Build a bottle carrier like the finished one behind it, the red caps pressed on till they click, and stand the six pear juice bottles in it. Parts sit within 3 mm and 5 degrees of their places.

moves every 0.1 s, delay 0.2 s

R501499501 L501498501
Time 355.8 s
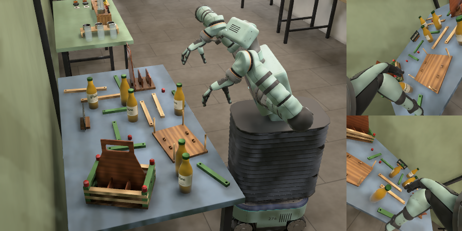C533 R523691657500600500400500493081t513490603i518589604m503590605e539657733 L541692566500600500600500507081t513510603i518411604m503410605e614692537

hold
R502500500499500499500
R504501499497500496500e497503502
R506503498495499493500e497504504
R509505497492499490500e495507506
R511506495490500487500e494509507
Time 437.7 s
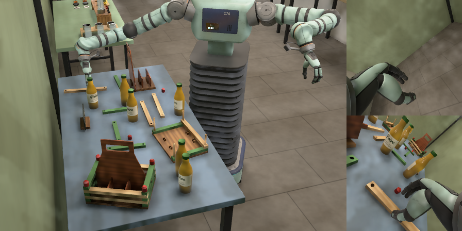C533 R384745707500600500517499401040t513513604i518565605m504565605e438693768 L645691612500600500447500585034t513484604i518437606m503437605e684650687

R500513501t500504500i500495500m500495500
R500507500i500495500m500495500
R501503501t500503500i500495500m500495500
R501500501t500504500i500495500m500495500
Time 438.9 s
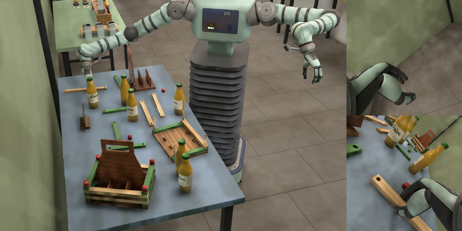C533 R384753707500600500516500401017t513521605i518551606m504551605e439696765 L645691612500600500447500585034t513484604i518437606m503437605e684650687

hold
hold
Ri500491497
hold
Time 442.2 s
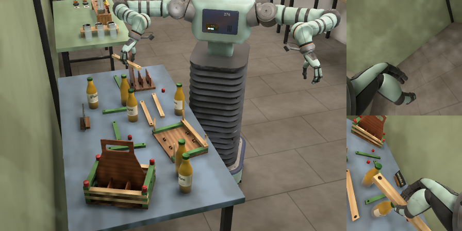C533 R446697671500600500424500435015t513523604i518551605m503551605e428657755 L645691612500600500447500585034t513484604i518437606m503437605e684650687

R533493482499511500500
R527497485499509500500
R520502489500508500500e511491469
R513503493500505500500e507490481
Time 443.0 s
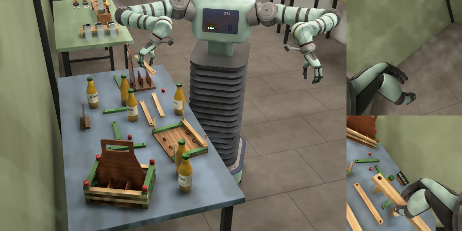C533 R467696658499600500411499455015t513523604i518551605m503551605e435656723 L645691612500600500447500585034t513484604i518437606m503437605e684650687

R500499501500501500500
R500499501
B504502500
B512507500
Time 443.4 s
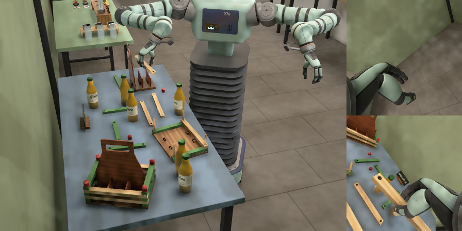C533 R467696659499600500410500456015t513523604i518551605m503551605e435656722 L645691612500600500447500585034t513484604i518437606m503437605e684650687

B521512500
B530517500
B538521500
B545525500
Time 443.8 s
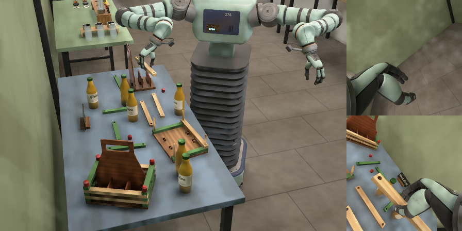C533 R468696653500600500410500456015t513523604i518551605m503551605e437656717 L646690606500600499447501585034t513484604i518437606m503437605e685650681

B550529500
B554531500
B557532501
B558533501
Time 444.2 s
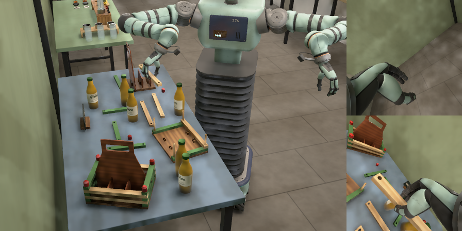C533 R475696629500600500410500456015t513523604i518551605m503551605e443656696 L653691582500600500447500585034t513484604i518437606m503437605e691650660

B557533500
B555531500
B553529500
B548527500
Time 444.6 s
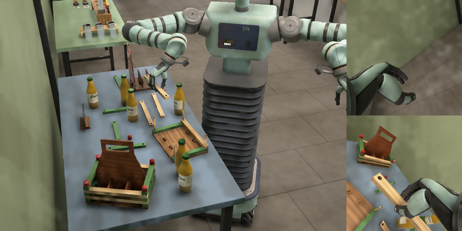C533 R483696600499600500410500456015t513523604i518551605m503551605e451656668 L661691554500600500447500585034t513484604i518437606m503437605e699650633

B541524500
B534519501
B526515501
B518510500
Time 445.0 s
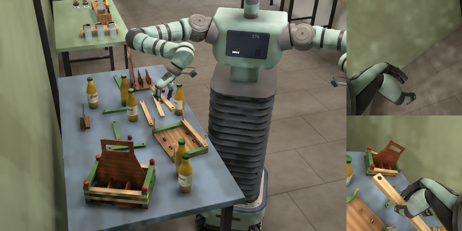C533 R489696578499600501410500456015t513523604i518551605m503551605e457656645 L668691532500600500447500585034t513484604i518437606m503437605e706650610

B509505499
hold
hold
hold
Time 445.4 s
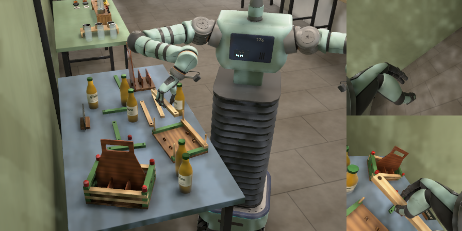C533 R491696571499600500410500456015t513523604i518551605m503551605e460656636 L670691524500600500447500585034t513484604i518437606m503437605e709649601

hold
hold
hold
hold
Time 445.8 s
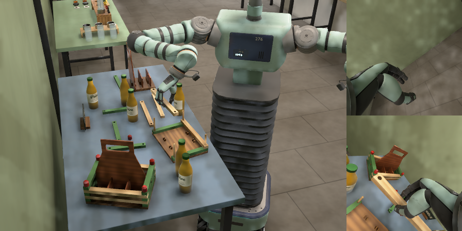C533 R491696572499600500410500456015t513523604i518551605m503551605e460656635 L669691525500600500447500585034t513484604i518437606m503437605e709650600

hold
R498502503
R498509503
R498522502
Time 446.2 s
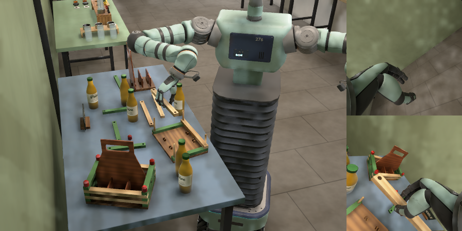C533 R491696571499600500410499456015t513523604i518551605m503551605e460656635 L670691525500600500447500585034t513484604i518437606m503437605e709650600

R499533501
R499537501
R500536501e503528502
R500533502e503527503
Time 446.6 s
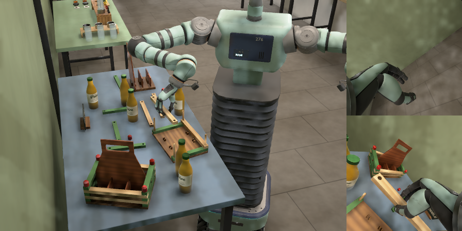C533 R490708572499600500410500456015t513523604i518551605m503551605e460662636 L670691525500600500447500585034t513484604i518437606m503437605e709650600

R500528502499500499500
R500522501
R500516501
R500509501
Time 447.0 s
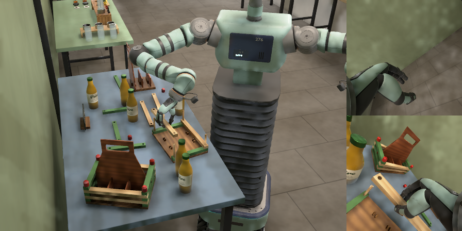C533 R490722572500600500410500456015t513523604i518551605m503551605e461673638 L670691525500600500447500585034t513484604i518437606m503437605e709650600

hold
hold
hold
hold
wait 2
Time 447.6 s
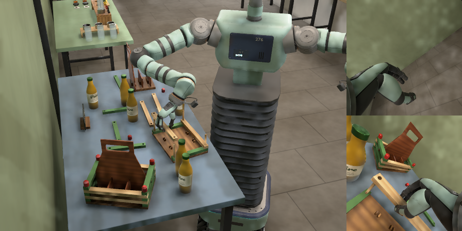C533 R490726572500600500410500456015t513523604i518551605m503551605e461676638 L670691525500600500447500585034t513484604i518437606m503437605e709650600

hold
hold
hold
R500499502
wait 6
R499501499502501500500
R499504498504501500500
R499504499
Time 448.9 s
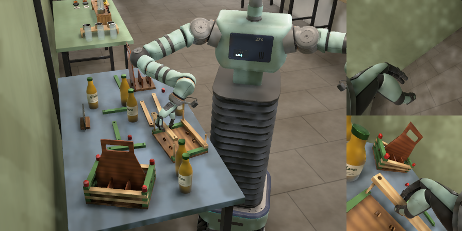C533 R490726572500600500410500456015t513523604i518551605m503551605e461676638 L670691525500600500447500585034t513484604i518437606m503437605e709650600

R500503500501500500500
R500505501
R500507502
R500504502
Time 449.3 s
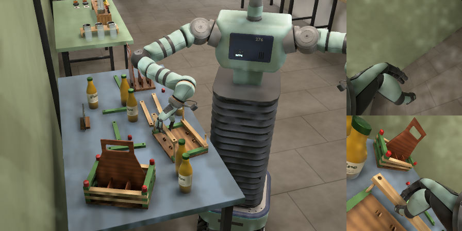C533 R490729571500600504410502456015t513523604i518551605m503551605e462677637 L670691525500600500447500585034t513484604i518437606m503437605e709650600

hold
hold
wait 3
R499512501
R499525500
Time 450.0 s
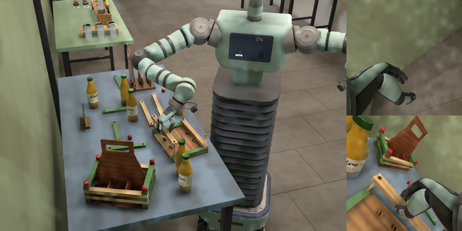C533 R490730571500600504410502456015t513523604i518551605m503551605e463678637 L670691525500600500447500585034t513484604i518437606m503437605e709650600

R500530501
R500528501
R500521501
R500512502
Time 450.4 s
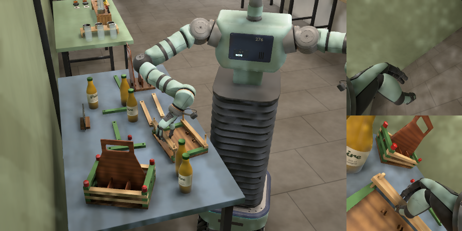C533 R490740571500600504410502456015t513523604i518551605m503551605e464684637 L670691525500600500447500585034t513484604i518437606m503437605e709650600

R500504501
hold
R500499501
hold
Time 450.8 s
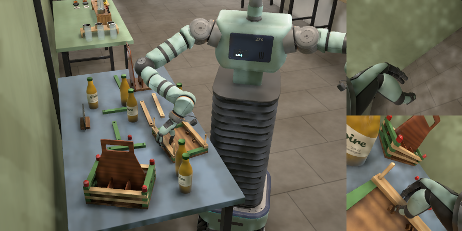C533 R490746571500600504410502456015t513523604i518551605m503551605e466687638 L670691525500600500447500585034t513484604i518437606m503437605e709650600

Rt502511497i500493498m500497499
R499498501t501504499i500498499m500499499
Rt500499500i500501500m500501500
R500498501t500499500i500501500m500501500
Rt500498500i500502500m500502500
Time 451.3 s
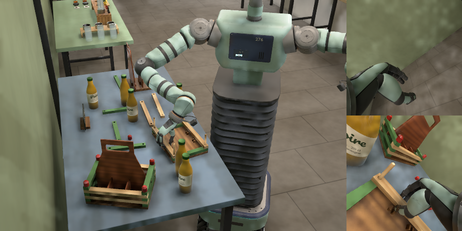C533 R490746571500600504410502456016t513523604i518551605m503552605e466687638 L670691525500600500447500585034t513484604i518437606m503437605e709650600

Rt500498500i500502500m500503500
Rt500494500i500507500m500507500
Ri500509500m500508500
Rt500497500m500507500
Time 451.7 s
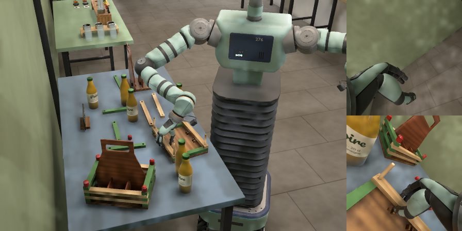C533 R490746571500600504410502456021t513521604i518553605m503554605e466687638 L670691525500600500447500585034t513484604i518437606m503437605e709650600

hold
R500497501 L498498501t500502500i500498500m500498500
R500490501 L491494500500502500500t500505500i500495500m500495500
R500481501 L482491499500504500500
